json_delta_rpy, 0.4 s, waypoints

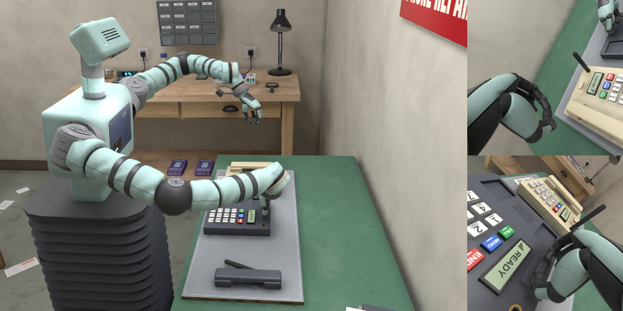R 545 -73 47, -8 0 -100, -2 100 0, 12, tips 14 21 91, 14 55 92, 5 38 53. L 496 253 214, 0 0 -100, -91 42 0, 0, tips 14 -34 90, 17 -43 91, 6 -37 57. Base. Camera 577 -1141 756, -10 90 -43, 99 10 -3

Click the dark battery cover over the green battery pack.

{"right": {"position": {"x": -0.7, "y": -0.2, "z": -8.6}, "grip": 0.00, "thumb": {"thumb_x": 1.0, "thumb_y": 16.0, "thumb_z": -8.0}, "index": {"index_x": 3.0, "index_y": -16.0, "index_z": -8.1}, "middle": {"middle_x": 0.0, "middle_y": 0.0, "middle_z": -0.1}}, "left": {"position": {"x": -0.2, "y": 0.1, "z": 0.1}, "thumb": {"thumb_x": 0.0, "thumb_y": -1.0, "thumb_z": -1.2}, "index": {"index_x": 0.0, "index_y": 2.0, "index_z": -1.4}, "middle": {"middle_x": 0.0, "middle_y": 0.0, "middle_z": 0.1}}, "base": {"forward": 0.2, "left": 0.1, "turn_left": 0.0}}
